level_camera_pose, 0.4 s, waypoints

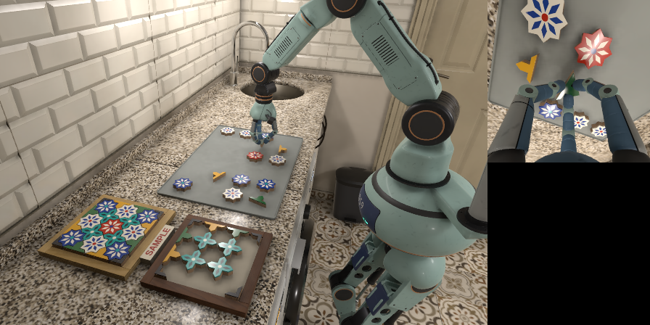R 81 546 1088, 1 100 0, -96 1 29, 16, tips 0 -15 146, 14 8 146, -14 8 146. Base. Camera 596, 1 51 86, 100 -3 0
R520637522501600500404501529016t500500500i500500500m500500500 B500500500

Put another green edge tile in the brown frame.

R516632487501600500404501529001t500507497i490495495m510495495
